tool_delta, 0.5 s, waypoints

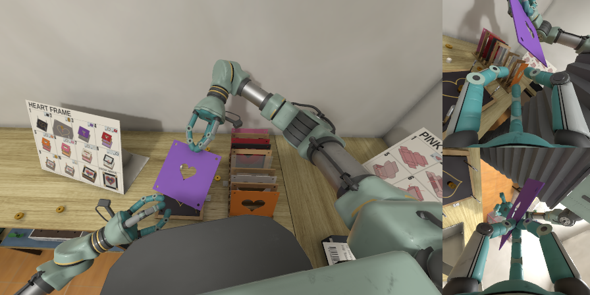R -69 381 321, -36 47 -80, -19 -88 -43, 0, tips 0 -8 146, 5 4 145, -5 4 145. L -169 502 202, 86 -10 51, 11 -92 -37, 32, tips 0 24 146, 21 -12 147, -21 -12 146. Base. Camera 669, 0 76 64, 100 0 0

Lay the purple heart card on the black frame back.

R500500500500500500525t500521486i474484477m527484476 L498535503467525486499t500500500i500500500m500500500 B500500500
